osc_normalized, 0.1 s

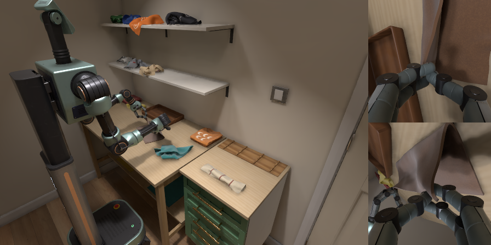R 489 -20 96, 19 75 -64, -65 -39 -65, 0, tips 0 -5 145, 12 8 148, -12 -3 143. L 553 189 98, 42 -28 -86, -83 25 -49, 0, tips 0 4 142, 12 -1 143, -12 -7 146. Base. Camera -213 -1068 816, 60 64 -48, 72 -70 -3

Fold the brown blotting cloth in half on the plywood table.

[-0.020, 0.007, -0.010, -0.003, -0.011, 0.009, 1.00, 0.000, 0.000, 0.000, 0.000, 0.000, 0.000, 0.000, 0.000, 0.000, -0.021, 0.006, -0.009, 0.004, -0.009, -0.006, 1.00, 0.000, 0.000, 0.000, 0.000, 0.006, 0.002, 0.000, 0.008, -0.005, 0.000, 0.000, 0.000]
